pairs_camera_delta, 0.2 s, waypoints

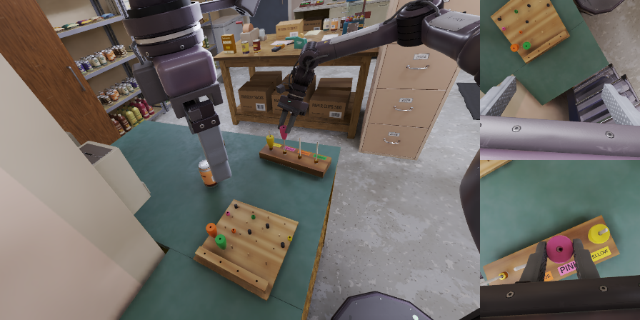R 180 -128 883, -26 89 38, -57 -46 68, 32. L -45 -21 291, 17 75 64, 39 55 -74, 110. Base. Camera 677, -17 -75 -64

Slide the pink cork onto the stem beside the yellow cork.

R: position x=+6 y=+26 z=+22 rotation rx=+0.1 ry=-0.1 rz=+0.1 grip=-5 | L: position x=+0 y=+0 z=+0 rotation rx=+0.0 ry=+0.0 rz=+0.0 | base forward=+0 left=+0 turn_left=+0.0
